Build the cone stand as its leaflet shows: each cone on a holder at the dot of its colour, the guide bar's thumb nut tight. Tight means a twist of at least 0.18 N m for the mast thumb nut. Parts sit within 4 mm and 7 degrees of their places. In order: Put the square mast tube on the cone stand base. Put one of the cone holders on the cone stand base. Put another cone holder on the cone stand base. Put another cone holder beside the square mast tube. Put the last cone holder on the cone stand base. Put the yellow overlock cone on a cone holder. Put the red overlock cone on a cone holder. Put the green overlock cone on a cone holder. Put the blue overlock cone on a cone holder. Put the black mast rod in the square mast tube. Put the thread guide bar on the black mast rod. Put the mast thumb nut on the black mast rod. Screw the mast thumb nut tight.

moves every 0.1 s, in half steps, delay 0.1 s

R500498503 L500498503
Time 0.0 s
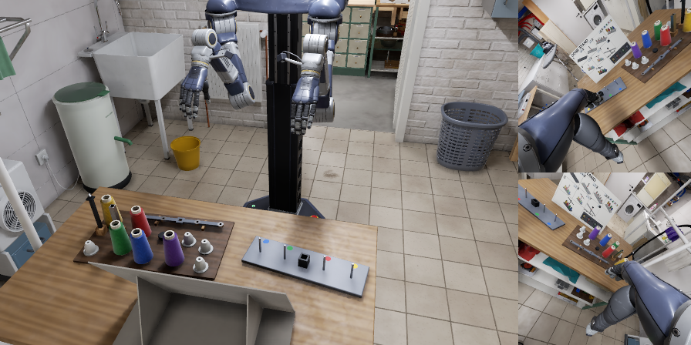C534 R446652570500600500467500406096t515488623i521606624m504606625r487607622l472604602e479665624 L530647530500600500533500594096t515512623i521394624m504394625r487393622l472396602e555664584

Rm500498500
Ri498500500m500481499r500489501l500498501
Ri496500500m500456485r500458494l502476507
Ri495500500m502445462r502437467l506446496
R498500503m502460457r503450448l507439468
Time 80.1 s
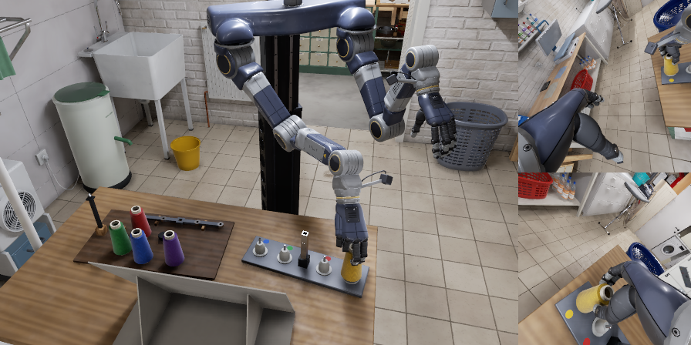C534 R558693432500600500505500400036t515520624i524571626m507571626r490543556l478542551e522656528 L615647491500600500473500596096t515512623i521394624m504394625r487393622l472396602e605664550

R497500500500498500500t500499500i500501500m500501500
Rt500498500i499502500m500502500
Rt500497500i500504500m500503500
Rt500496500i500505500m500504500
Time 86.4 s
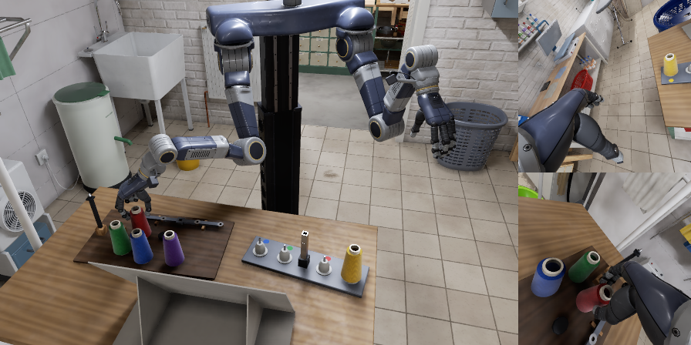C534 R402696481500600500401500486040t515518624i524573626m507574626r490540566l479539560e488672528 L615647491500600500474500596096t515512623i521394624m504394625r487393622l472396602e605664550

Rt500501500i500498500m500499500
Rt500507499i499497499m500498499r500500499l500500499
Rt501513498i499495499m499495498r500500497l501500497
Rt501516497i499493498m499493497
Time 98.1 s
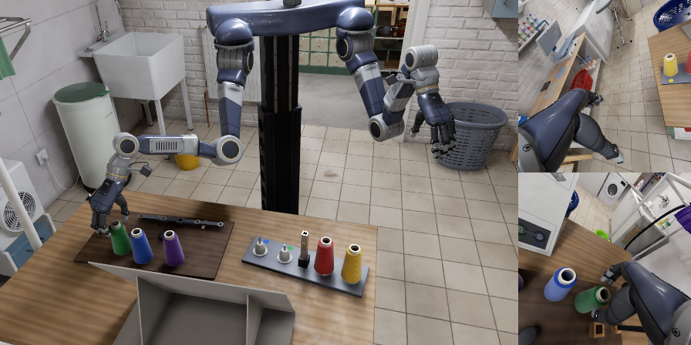C534 R392694464500600500446500416053t515513625i524581626m506580626r490540566l478539560e470664517 L615647491500600500474500596096t515512623i521394624m504394625r487393622l472396602e605664550

R500510503t500504500i500495500m500494500
R500502503t500504500i500494500m500494500
Rt500504500i500494500m500494500
Rt500505500i500494500m500494500
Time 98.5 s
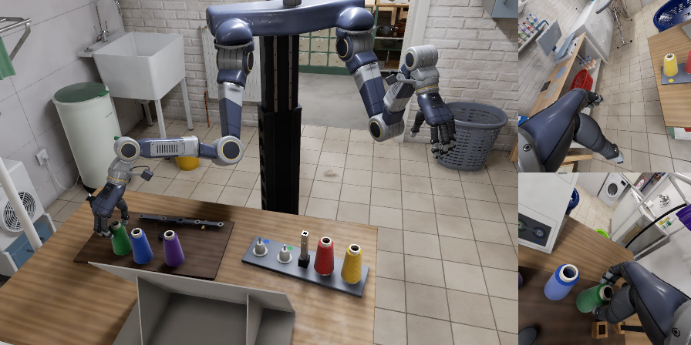C534 R392696464500600500446500416041t515518625i524574626m506573626r490540566l478539560e471665518 L615647491500600500473500596096t515512623i521394624m504394625r487393622l472396602e605664550

Rt500505499i500493499m500499499
Rt500501500i500498500m500498499
Rt500507499i499497499m500495498l501500499
Rt501512498i499495499m500493498r500500497l501500497
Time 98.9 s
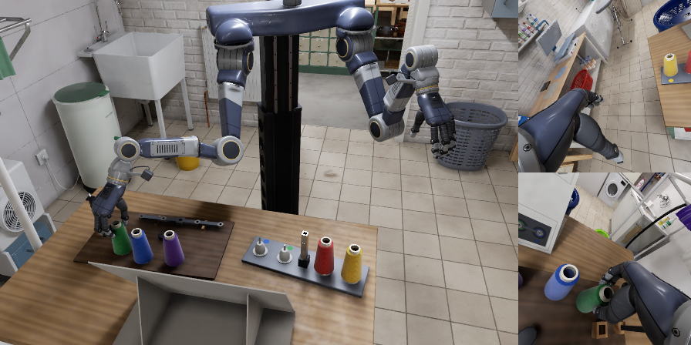C534 R392696464500600500446500416038t515518625i524571626m506571626r490540566l478539560e471665518 L615647491500600500474500596096t515512623i521394624m504394625r487393622l472396602e605664550

R500494503
R500474503t501512498i499494499r500500497l501501497
R500448503r500500497l501501497
R502420501500496500500
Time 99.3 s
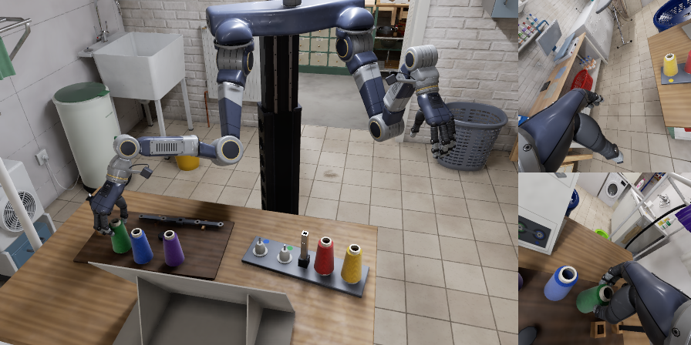C534 R392693464500600500446500416036t515519625i524570626m506570625r490540563l479539556e470665517 L615647491500600500473500596096t515512623i521394624m504394625r487393622l472396602e605664550

R506400502500492500500t501512498r500500497l500500498e485462462
R519394501500492500500t501514497i499493498m500493498r500501497l500500498
R538400498500490500500t501515497i499492498m500492498l500500498
R564418497500490500500t501516497r500501497l500501498
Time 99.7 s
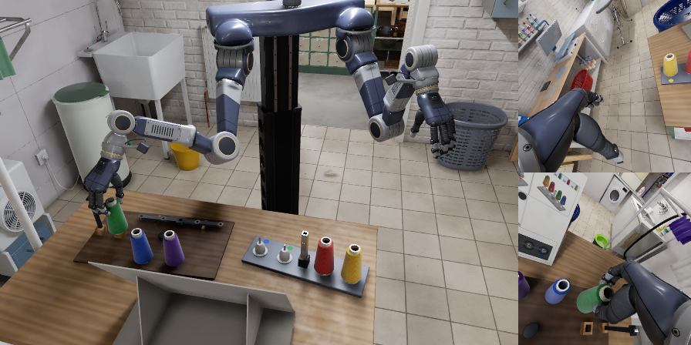C534 R394672464500600500450500413036t515519624i524570625m506570625r490541559l479540553e468658511 L614647491500600500474500596096t515512623i521394624m504394625r487393622l472396602e605664550

R585440495500490500500
R600460491501490498500r500501498l500501499
R607476492501490498500l500501499
R609486493500488500500e561514515
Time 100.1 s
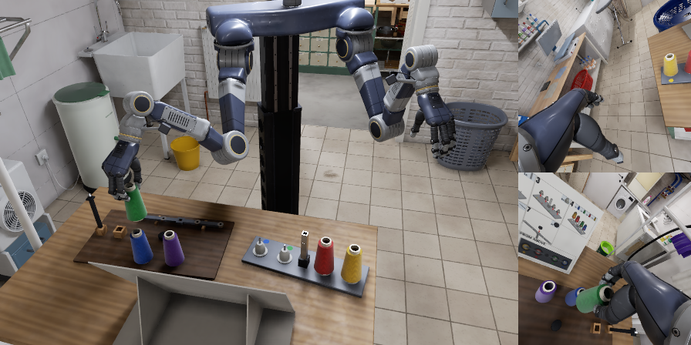C534 R413661462500600500457500410036t515519624i524570625m506570626r490542557l478541552e475657509 L615647491500600500473500596096t515512623i521394624m504394625r487393622l472396602e605664550

R606490493500488500500
R607492492501490498500
R607492492501490498500
R607492492500490497500
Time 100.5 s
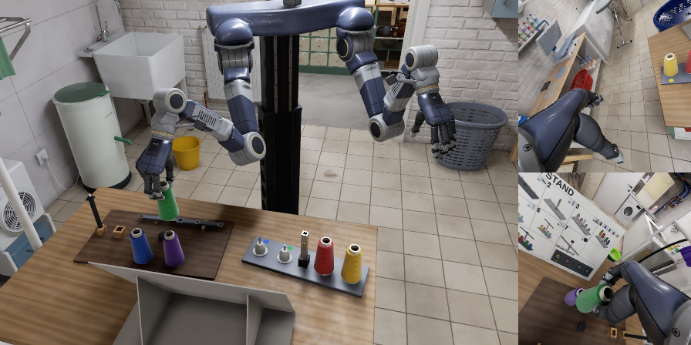C534 R437659459500600500464500407036t515519624i524570625m506570626r490542556l478541551e488660513 L615647491500600500473500596096t515512623i521394624m504394625r487393622l472396602e605664550

R606492493498490499500
R607490492500490500500
R607492492501490498500
R607492492501490498500e545500520
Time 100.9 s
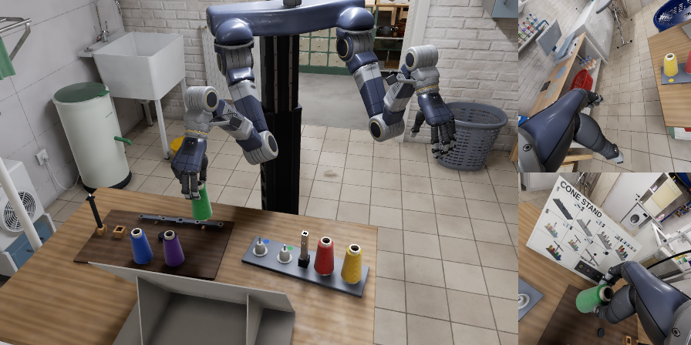C534 R460657456500600500471500404036t515519624i524570625m506570626r490542556l478541551e498663519 L615647491500600500473500596096t515512623i521394624m504394625r487393622l472396602e605664550

R605490492500488500500e543498519
R605490492500488500500
R607492492500490500500
R607496492500490500500
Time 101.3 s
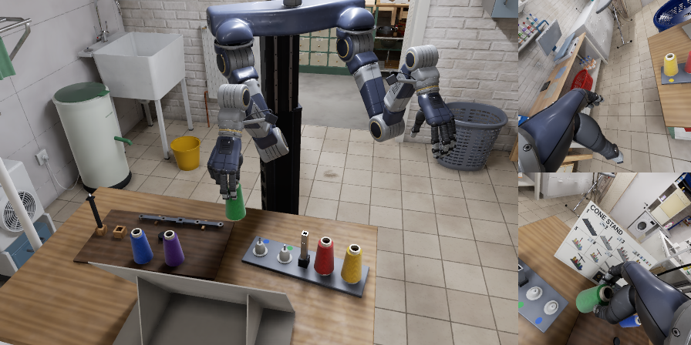C534 R484656454500600500479500402036t515519624i524570625m506570626r490542556l478541551e506663523 L615647491500600500473500596096t515512623i521394624m504394625r487393622l472396602e605664550

R605504492500490497500
R599522493500490497500
R589542493500490500500
R565566495500490500500
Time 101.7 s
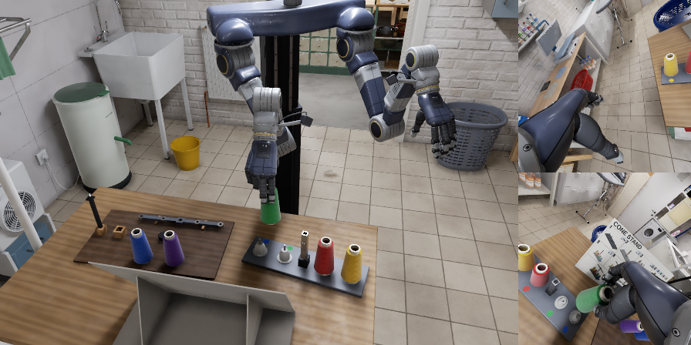C534 R506659451500600500487500401036t515519624i524570625m506570626r490542556l478541551e512664528 L615647491500600500473500596096t515512623i521394624m504394625r487393622l472396602e605664550

R538584498
R514580501
R502560501498498499500
R498532503
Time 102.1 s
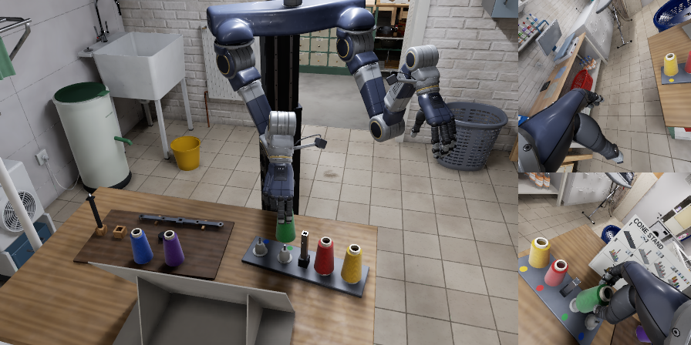C534 R514676451500600500490500400036t515519624i524570625m506570626r490542556l478541551e510670537 L615647491500600500474500596096t515512623i521394624m504394625r487393622l472396602e605664550

hold
hold
hold
hold
hold
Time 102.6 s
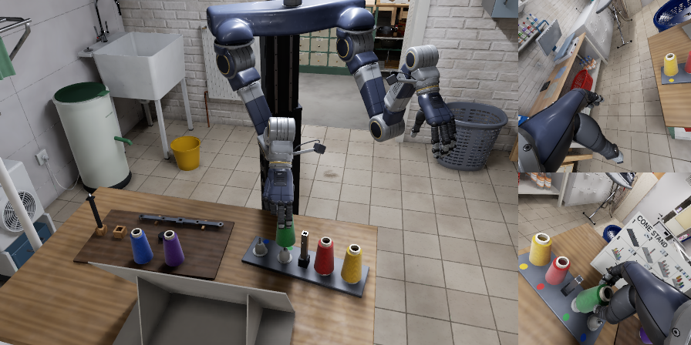C534 R514678451500600500491500400036t515519624i524570625m506570626r490542556l478541551e508672540 L615647491500600500473500596096t515512623i521394624m504394625r487393622l472396602e605664550

R497498500
R496498502
R496498502
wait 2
R499512502
